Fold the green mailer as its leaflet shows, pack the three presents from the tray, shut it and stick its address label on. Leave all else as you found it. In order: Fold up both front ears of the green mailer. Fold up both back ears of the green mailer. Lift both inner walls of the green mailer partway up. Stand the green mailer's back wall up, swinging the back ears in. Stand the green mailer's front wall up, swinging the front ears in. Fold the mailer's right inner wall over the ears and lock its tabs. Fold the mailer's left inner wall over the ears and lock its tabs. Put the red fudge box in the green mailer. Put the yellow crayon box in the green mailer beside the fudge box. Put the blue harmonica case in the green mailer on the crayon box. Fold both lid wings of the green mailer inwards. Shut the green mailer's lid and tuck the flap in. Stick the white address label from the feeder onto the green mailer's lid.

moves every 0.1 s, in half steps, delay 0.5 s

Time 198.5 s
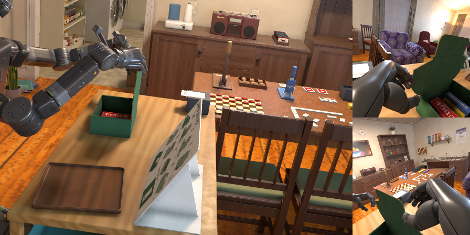C522 R469613640494552585592469525022t515528624i521565625m504565625r488566622l472568609e397643554 L467651736498556417405525519022t515471624i521435625m504435625r488434621l472432609e373659774

R508600471525524521500e459552468 L514492510473480516500
R508606471525522521500e457550474 L514494508474480514500
R505602472522522518500 L513496507476482514500
R503564482513514512500 L507494504483490508500
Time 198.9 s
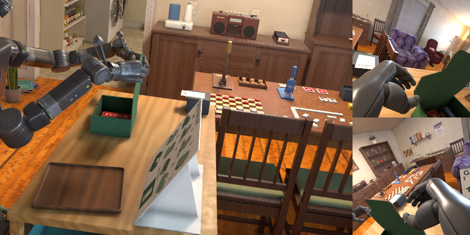C522 R472620635501538593597479507022t515528624i521565625m504565625r488566622l472568609e393650549 L471650738503541409402517504022t515471624i521435625m504435625r488434621l472432609e372660775

R500524492
R498498499502500501500 L498496499500500500500
hold
hold
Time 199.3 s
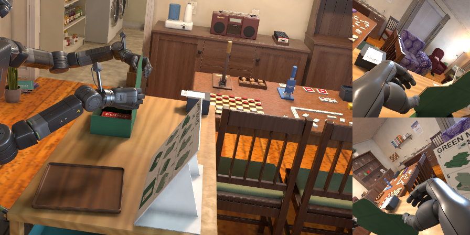C522 R474642628515520597599496486022t515528624i521565625m504565625r488566622l472568609e382663542 L475648740514522403401504487022t515471624i521435625m504435625r488434621l472432609e369662775

R499496529 L497498470
R498496562498502499500 L499498442
R499498581498506499500 L501498426500494500500
R498498578498512499500 L500498428500488500500e489496510
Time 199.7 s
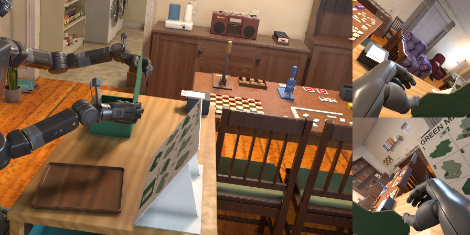C522 R475648627518517597598500482022t515528624i521565625m504565625r488566622l472568609e381665541 L476648741516517403401500484022t515471624i521435625m504435625r488434621l472432609e369663775

R497500576500520500500 L497498427500480500500
R496496569500528500500 L496498431502474501500
R497496549500528500500 L495496447500472500500
R499496527500524500500 L494496467500476500500
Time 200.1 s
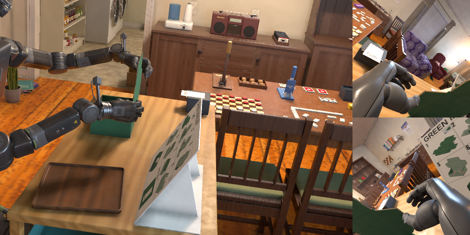C522 R475648635519518597598500481022t515528624i521565625m504565625r488566622l472568609e385668548 L476648734516518403401500483022t515471624i521435625m504435625r488434621l472432609e369664775

R500498516501522498500 L494498476500480500500
R498498516501522498500 L495498478500480500500
R495498511500526500500e502522548 L494496484500476500500
R492498506500530500500e502520548 L492496490500470500500
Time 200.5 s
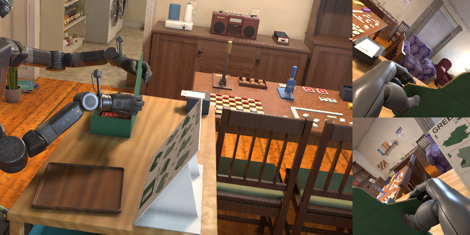C522 R475648649530518594595500469022t515528624i521565625m504565625r488566622l472568609e389676560 L477649721528518406404500471022t515471624i521435625m504435625r488434621l472432609e366661778

R488498505500534500500e501520552 L491496496498464499500
R489498503500536500500e505512551 L490496497498462499500
R489498501502538501500l500499499e513498545 L490496497498460499500l501501500
R489498501502540501500l500498499e514494547 L492496498500460500500
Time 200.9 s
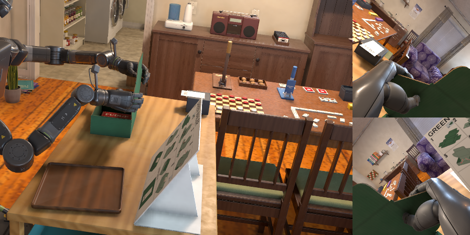C522 R476648654548518586588500452022t515528624i521565625m504565625r488566622l472568609e391684574 L477649715544519412411500455022t515471624i521435625m504435625r488434621l472432609e364658780

R489498501500540500500e512496555 L492498498500458500500
R489498503500540500500t501502500e510496563 L490498497500458500500l500502500
R491498504500540500500 L491498496500458500500
R491498504500540500500l501498500 L493498496499460502500
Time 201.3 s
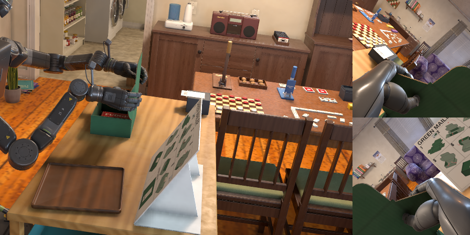C522 R475648654567518572573500432023t515527625i521565625m504565625r488566622l472569609e392686583 L476648715564518426424500435023t515472624i521435625m504435625r488434621l472431609e366669775

R494498500500528500500 L495498497499472502500t501497500
Rt501503499l501499501
hold
R498498499l500500501 Lt501497500
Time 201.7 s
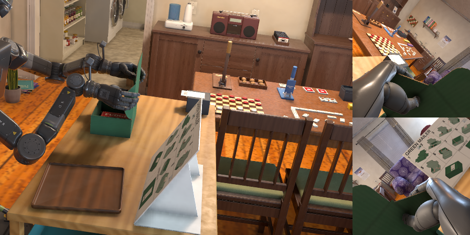C522 R474648653582518554555500416024t515527625i521565625m504565625r488566622l472568608e393686591 L475648716581518444443501418024t515474625i521435625m504435625r488434621l473432609e370675769

Rl499500500
Rt500499500 Lt501497499
R498498499500500500500t500497500i500502500m500502500r500502500l499502500 Li500499500m500499500r500499500l500499500
R499498489500490500500t499491500i500508500m500507500r500507500l499508500 L498500508500510500500t501504499i500493500m500494500r500493500l500494501
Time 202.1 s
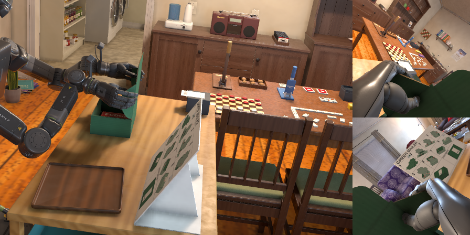C522 R473648653591517537538500407022t515529624i521565625m504565625r488566622l473567609e394685600 L474648716590518460459500409023t515473625i521435625m504435625r488434621l473433609e375680762

R496498476500476500500t500486500i500515500m500513500r500511500l500511500 L499500520500522500500t501511499i500486499m500488500r500489500l500490501
R494498461500470500500t500487500i500518499m500513500r500511500l500511500e486512422 L495498536500530500500t501516499i500483499m500487500r500488500l501486500
R490498452500470500500i500509500m500508500r500508500l500511499e482510412 L491496543500530500500t500515499i500491500r500491500l500488499
R487496441500474500500i500501500l500506499e476508409 L488494555498526499500t499506500l500493499
R485498432500478500500l500501500e472506410 L488496563500522500500t499500501i500502501l499499500
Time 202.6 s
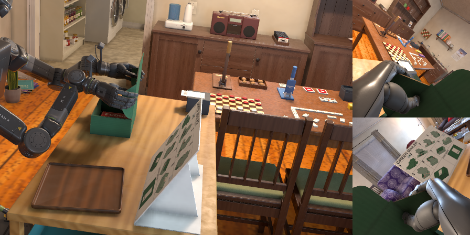C522 R473648653591518538539500408024t515528624i521567625m504567625r488567622l472569609e394685600 L474648716590518459459500409023t515472624i521434626m504434625r488434621l473432609e375680762

R485496430500486500500e471502420 L486494567501514498500
R484498436500494500500e473502437 L486496562i500501500
R497496448e483498456 L497496551l500501500
R515496460e492494475 L516496535
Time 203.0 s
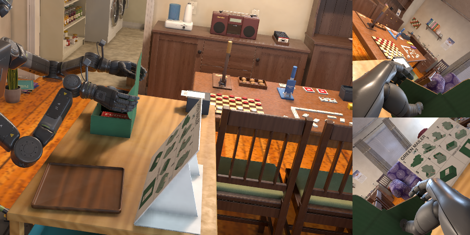C522 R472648645580518557558500419053t515514624i521582625m504580625r488580622l472585609e390687582 L473649725578518440439500421055t516489623i521418625m504420625r488420621l473416609e362671776

R537496477e506490493 L537494516
R551496489e515486506 L550494505
R538498498e514488510 L538496498
Re507494506
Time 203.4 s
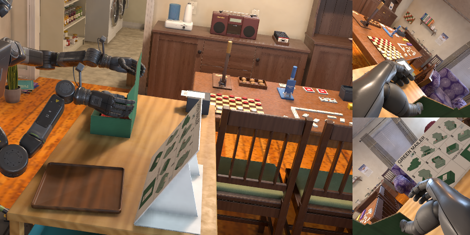C522 R469648632576518563564500423052t515513624i521581625m504580625r487580622l472583609e385688568 L471648738574517435434500425052t515487624i521420626m504420625r488419621l472417610e352662783

R497496497 L497496497
hold
R499498498
hold
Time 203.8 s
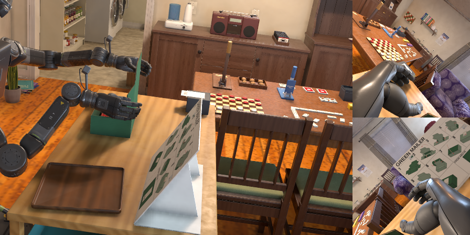C522 R478648629576518562564500423052t515513624i521581625m504580625r488580622l472583609e387685568 L480648740574518435434500425052t515487625i521420625m504420625r488419621l473417609e358663781

L501498498
R499498498 L500498500
R499498498
hold
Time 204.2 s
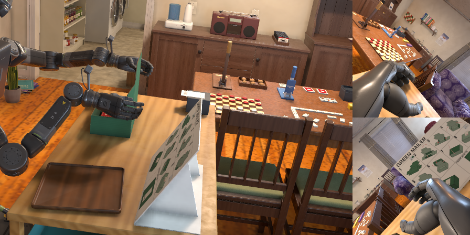C522 R478647629576518562563500423052t515513624i521581625m504580625r487580622l472583609e387685568 L479647740574518436435500424052t515487625i521420625m504420625r488419621l473417609e358664781

hold
R501498504 L500496492500498500500
R503498513502500499500 L500496484
R504498518503498497500 L501496480499498498500
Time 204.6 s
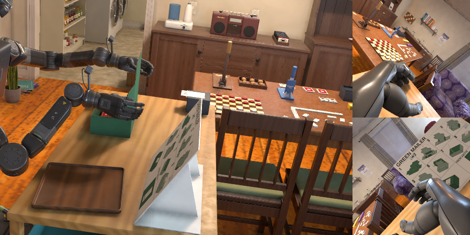C522 R478647629576518562563500423052t515513624i521581625m504580625r487580622l472583609e387685568 L480648740574518436435500424052t515487625i521420625m504420625r488419621l473417609e359664780

R502500517 L499496481499498498500
R490498514501498498500 L486496482
R477498515 L472496480500502500500
R471498517500496500500e496504499 L464498478500504500500e478492513
R470498521500492500500t499497501e497502497 L465498474500508500500
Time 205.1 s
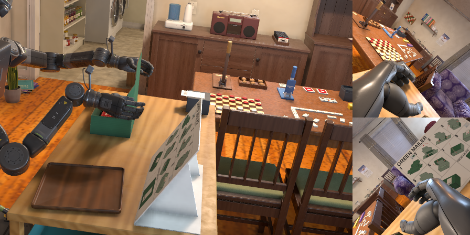C522 R479647631576517563563500423052t515513624i521581625m504580625r487580622l472583609e388685569 L480648738575517436435500424052t515487625i521420625m504420625r488419621l473417609e360665780

R471498525498486499500e498500493 L469500469500514500500t500503500
R473500532498480499500e496500491 L472500464500520500500
R478500538500474500500t499497500e497496487 L478500459502526499500
R482500543500468500500e500490485 L483498454502532499500t500503500
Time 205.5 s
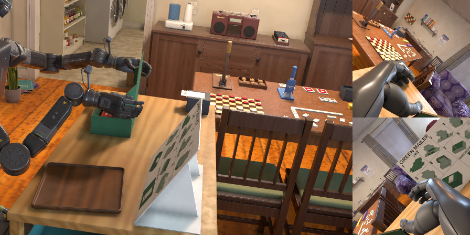C522 R476647635575516564565500424050t516515624i521581625m504580625r487580622l472583609e387687571 L476647735575516436435500424050t515485625i521420625m504420625r488419621l473417609e358666780

R495498544500468500500e506484487 L494498453500534500500
R503498542500468500500e513480491 L502496453500532500500
R511498538500470500500t501496500e514478493 L509496457500530500500t500504500
R515498531498472499500e517474492 L514498464502526501500t501505500
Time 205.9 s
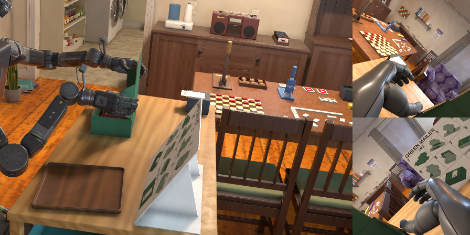C522 R470648641565516574575499434052t515514625i521581625m504580625r487580622l472583609e386686568 L470648728566517426425501434051t515486625i521420625m504420625r488419621l473417609e354662783

R516496525498476499500t501496500e517470492 L517496474502524501500e533478492
R517498521500476500500e517468492 L519496476502524501500e538502483
R522498520500476500500e519464491 L523496477500524500500e542528474
R523498516500478500500e519460491 L521498477501522498500e542544468
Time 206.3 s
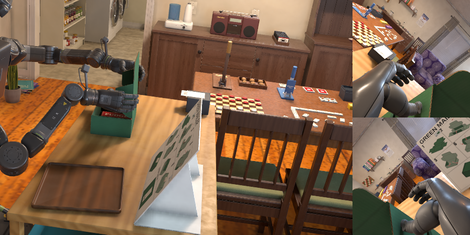C522 R470648651547517587588499453052t514514625i521581625m504580625r487580622l472583609e388683566 L470648718547517413412500453050t515485624i521420625m504420625r488419621l473417609e357655784

R514496510500486500500 L513498483501516498500
Rt500500499
Rt500501499 Lt500499500
Rt500502500
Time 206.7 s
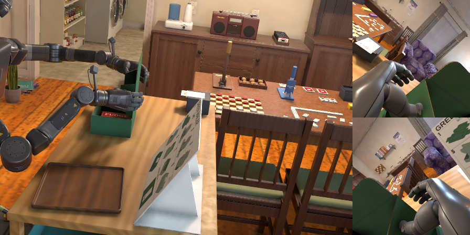C522 R473648656532517593595499467054t515512625i521581625m504580625r487580622l472583609e391678564 L473648714533517407406501467054t515488624i521420625m504420625r488419621l473417609e363653782

Lt500498500
Rt501503501i500498500m500498500r500498500l500498500 Lt500497500i500502500m500503500r500502500l500501500
Rt501505500i500495500m500495500r500495500l500496500 L499498496t500494500i500505500m500505500r500505500l500504500
R498498501t500505500i500495500m500495500r500495500l500496500 L497498495i500505500m500505500
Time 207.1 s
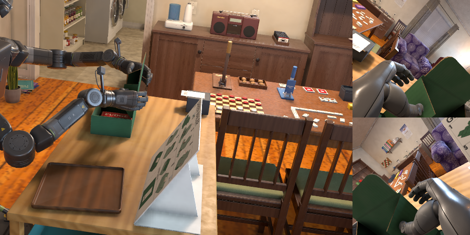C522 R475648658524517596597499476055t515511624i521581625m504580625r487580622l472583609e393672563 L475648712524517404403501476055t515489624i521420625m504420625r488419621l473417609e368659777

R497498503t500505500i500495500m500495500r500495500l500496500 L496498493500500500500t500495500i500505500m500505500r500505500l500504500
R497498503t500504500i500495500m500495500r500495500l500496500 L496498493t499496500i500505500m500505500r500505500l500504500
R497500503t500504500i500495500m500495500r500494500l500496500 L496498493t499496500i500505500m500505500r500505500l500504500
R495500503t500504500i500495500m500495500r500494500l500495500 Lt499496500i500505500m500505500r500505500l500504500
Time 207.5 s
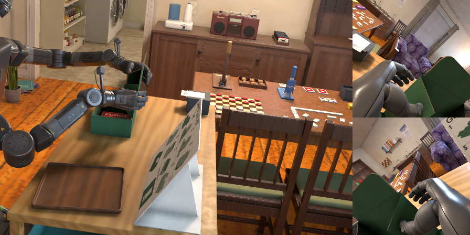C522 R475648658524517596597499476052t515513624i521580625m504579625r488579622l472582609e393672563 L475648712524517405403501475051t515487624i521421625m504421625r488420621l473418609e368659778

R495498503501500498500t500504500i500495500m500495500r500494500l500495500 L496498493t500496500i500505500m500505500r500505500l500504500
R495498503t499504500i500495500m500495500r500494500l500495500 L496498493t500496500i500506500m500505500r500505500l500504500
R495500505t500504500i500501500m500495500r500494500l500495500 L496498493t500496500i500501500m500506500r500505500l500504500
R495500505501500498500t500505500i500502500m500494500r500499500l500495500 L496500493499500498500t500495500m500500499r500505500l500505500
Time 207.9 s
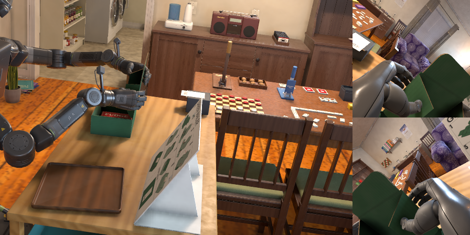C522 R475648659524517596597499476038t515519624i521572625m504572625r488572622l472576609e393673564 L475648711524517404403501476038t515481624i521428626m504429625r488428621l473424609e368659778

R495500505t500506500m500500499l500495500 L494500490t500494500r500505500l500505500
R495500505503500497500t500502500i500499500m500498499r500498499l500495500 L494500490499500498500t500496499i500503499m500503499r500501500l500506500
R493500504t500510498i500494499m500496498r500497499 L494500492499500496500t501486497i500509498m500506499r500503499l500506500
R493502504503500497500t501518495i500489498m500492498r500496499 L492502492t502477493i499514496m500509498r500504499
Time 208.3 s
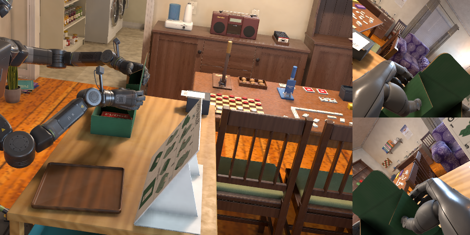C522 R474648660524517596597498476031t515521625i521568625m504566626r487565622l473570609e393674564 L474648710524517404403501476031t515479624i521433626m504434626r488434621l473429609e368659778

R494502507t500513497i500494499m500495499 L492502490499502498500t502473491i499514496m501508497r500504499
R494502507501498496500i500496499m500495499r500497499l500498499 L494500490499502498500t501482493m501507497r500503499l500504499
Rt500506499i500497499m500495499r500499500l500496499 L496500493t501489496i500512497m500508498r500503499l500505499
Ri500496499 Lt500492498i500513496m500509498l500502500
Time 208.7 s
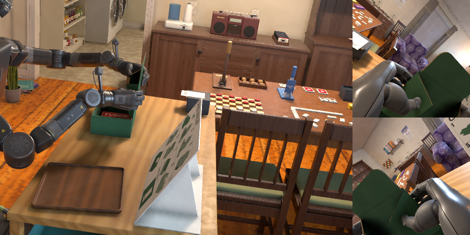C522 R474648661524515596597497476027t516524625i521568625m504565625r487565622l472564609e393675565 L474648709525515404403503476025t516475624i521435625m504436625r488436622l473436609e367660778

Rt500507498i500496499m500495499r500499500 Lm500509498
Rt500508498i500496500m501495499l501498500 Lt500488496i499513495m501509497l500501500
Rt500509497i500496499m501495498l501497500 Lt500486495i499512496
Rt500510497i499495499m500494498r500499500 Lm500509497l500502500
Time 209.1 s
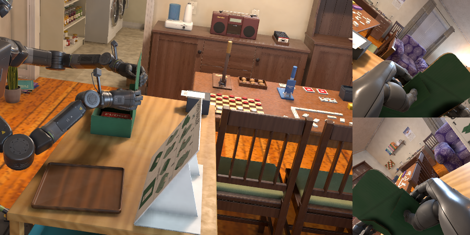C522 R473649662524514596597495477011t516535622i521561624m504560624r487561621l472563609e392677566 L473649708524514404403505476002t516458620i520442623m504442623r487440621l473439609e367661777

Rt500510496i499494498m500494498l500497499 Lt501485494i500513495
Rt501511497r500499500l500497499 Lt501484494m500510496
Rt501512496i500494498m500494498r500498500 Li500514495l501503499
Rt501513495i500493498m500493498
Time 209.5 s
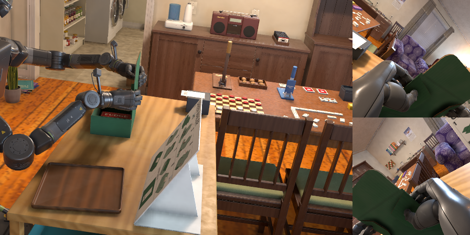C522 R473649662524514596597495477005t516537622i521558624m504557624r487561621l473560609e392677566 L473649708524514404403505476001t516460621i520444624m505444624r487441620l473440609e367661778

Rt501512496i500494498m500494498
R496498493t500504499i500498499m501498499r500501500l500499500 L498500493
R495498486t500499500i500501500m501501500r500502500l500501500 L498502493500498500500
R494498482501500502500t500499500i500502500m500502500r500503500l500502500 L498502491
R495496478t500498500i500502500m500502500r500503500l500502500 L500504494
R495494465t500499499i500502499m500502499r500503500l500502500
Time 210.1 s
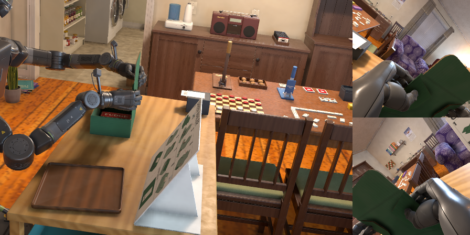C522 R473649662524514596597495477003t515538622i521556624m504555625r487558621l472559609e392677566 L473649708524514404403505476000t516461622i522446625m504445625r487441620l473442609e367661778

R494492453t500497499i500505500m500506499r500506500l500506500
R493488442498500499500t500488500i500514501m500510499r500510500l500510501 L499504496t499483494m501510495l500501500
R492484438496500499500t500479501i500522501m500517500r500514501l500513501e482468443
R492478444489502495500t500484502i500515501m500516501r500512501l500513500e487460449
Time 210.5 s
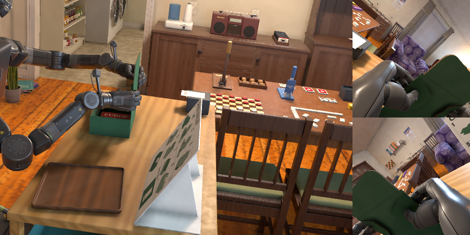C522 R472649660523514596597495477007t515535623i521558624m504557625r487560621l472560609e391677564 L473649707525514404403505476000t517461622i523446625m504445625r487441620l473442609e367661778

R494472461482504491500i500506501m500510501r500508500l500511500
R494462482472504488500
R495458495466506487500l500503500
R496454501465508484500
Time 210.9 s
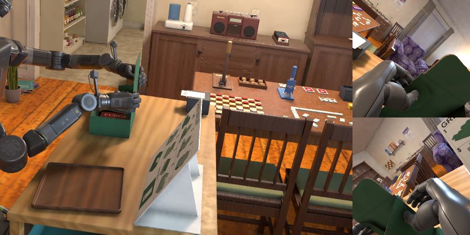C522 R471648650524515596597496477026t515527623i521569624m504566624r487569621l473569609e387672554 L473649707525514404403505476000t517461622i523446625m504446625r487441620l473442609e367661777

R495456505463508484500 Lt498484493l501502499
R495454505462508486500
R495456505462508486500
R495456505465508484500e520442509 Lt498484494m500511494l501500500
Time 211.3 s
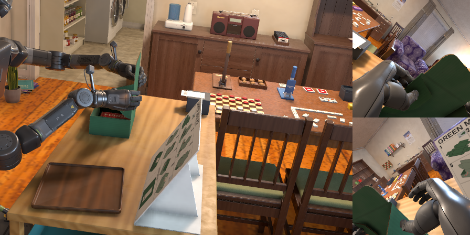C522 R470643643527525593596488476050t515514624i521579626m504579625r487579622l473581610e387666549 L473649707525514404403505476000t517461623i523445625m505445625r487441620l473442609e367661777

R494458507465506484500e519442513
R496460515463506484500
R497466528462508486500
R498470545462508486500
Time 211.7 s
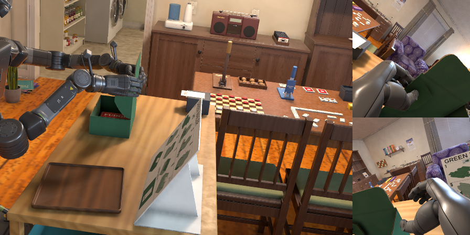C522 R470634644537547580592469476050t515514625i521579626m504579625r487580621l473582609e393653551 L473649707525514404403505476000t517461622i523445625m505446625r487441620l474442609e367661777

R501474560463508484500
R501482575463508484500
R502486587465508484500e534450592
R502488594465508484500e529446603 Lt497485494i497514494l499500500
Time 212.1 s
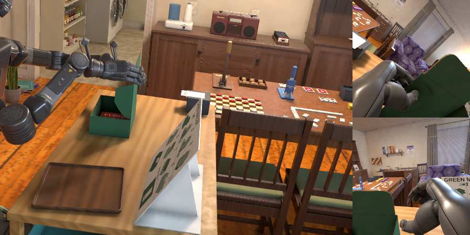C522 R470627646546562564587453482050t515514625i521579626m504579625r487580621l473582609e398642555 L473649707525514404403505476000t517461623i523445625m504446625r487441620l475442609e367661777

R504488596465508484500e521450609
R502494594468506487500e513460609
R501498589472506488500e505468605
R500506579480504491500e501482591
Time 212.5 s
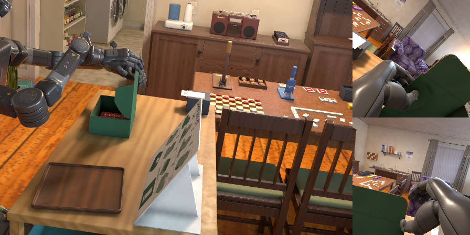C522 R471623659557571543580441492050t515514625i521579626m504579625r487580621l473582609e405632572 L473649707525513404403505476000t517461623i523445625m504446625r487441620l475442609e367661777

R498510572487502494500e496482578
R496516561e490472560
R494518554e487464550
R495510534e489474532
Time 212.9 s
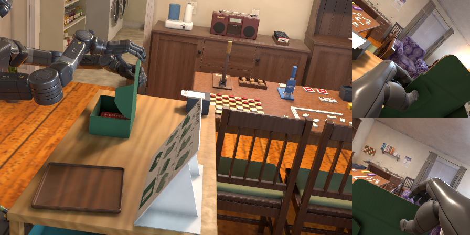C522 R472621678565573522574433503050t515514625i521579626m504579625r487580621l473582609e408623593 L473649707525513404403505476000t516461623i520445625m504446625r487441620l473441609e367661777

hold
Lt498486494m501512493l499501500
hold
hold
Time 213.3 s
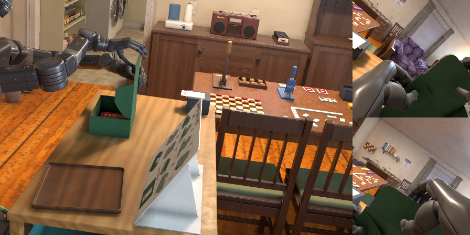C522 R472624691568572515572431508050t515514625i521579626m504579625r487580621l473582609e407620604 L473649707525513404403505476000t516461623i520445625m504446625r487441620l473441609e367661777

R498498499501500498500
R488500499 Li500513494l501501500
R469502498499500502500
R453504496499500504500
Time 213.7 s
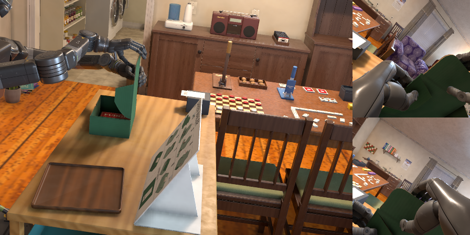C522 R472625696568572515572431507050t515514625i521579626m504579625r487580621l473582609e406616608 L473649707525513404403505476000t516461622i520446625m504446625r487441620l473442609e367661777

R447508496499500504500
R449516497500500506500e501500498
R455524496500500508500 Lt498483494i499510495m500510494
R461534498
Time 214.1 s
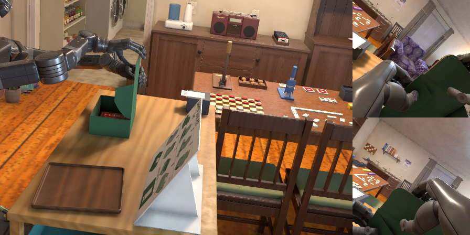C522 R469626696568572515572431507051t515514625i521579626m504579625r487580621l473582609e406617608 L473649707525513404403505476001t516462622i521446625m504446625r487441620l473442609e367661777

R467542500498500506500i500495499m500498500
R471550499i500493499e503516505 L501506498501498498500
R478554498i500493499m500496500e503518503 L499506498501498496500
R482556499500500500500i500493500m500495500e505526505 L492506498504500493500
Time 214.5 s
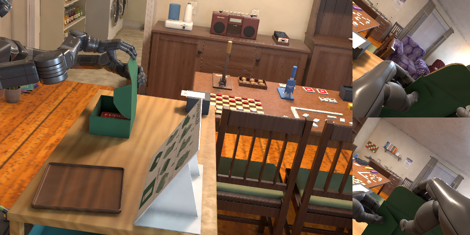C522 R459629696565574515574433508053t515514625i521583626m504581625r487580621l473583609e406617607 L472649707524514404403505476001t516464623i521448624m504447624r487441620l473442609e367661777

R484554498501500496500e505526505 L486508496507502487500
R480548499501500496500i500496500m500494499 L480510497509504482500l501502499
R476536498501500498500i500501500 L476510498512504478500
R471532499500500500500i500503500m500493499 L474512497514504477500
